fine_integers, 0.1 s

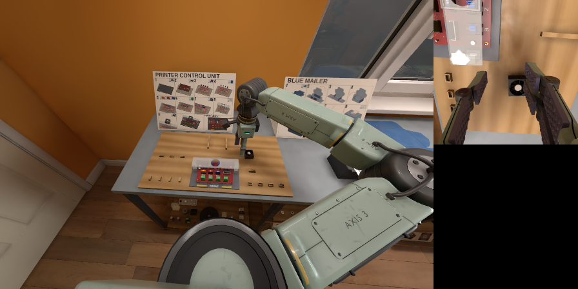R 643 -68 103, -1 1 -100, 100 7 -1, 51. Base. Head 4 48. Camera 234 5 568, 67 5 -74, 7 -100 0
64316,-6774,10339,-21313,-22895,-49,5098,0,0,0,693,8392

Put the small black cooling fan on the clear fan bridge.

66498,-10416,8239,-21174,-23156,3,5099,-20,-3,-4,698,8392
